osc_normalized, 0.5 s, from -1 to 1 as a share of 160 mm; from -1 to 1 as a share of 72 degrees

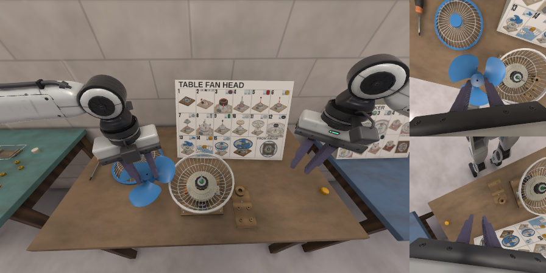R 380 -300 229, 0 0 -100, 55 84 0, 26. L 382 165 200, 0 1 -100, 38 -93 -1, 38. Base. Camera 153 -3 572, 73 -3 -68, -4 -100 0

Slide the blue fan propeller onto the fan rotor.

[0.000, 0.000, 0.000, 0.000, 0.000, 0.000, 0.59, 0.089, -0.705, 0.054, -0.001, 0.002, -0.062, 1.00, 0.000, 0.000, 0.000]
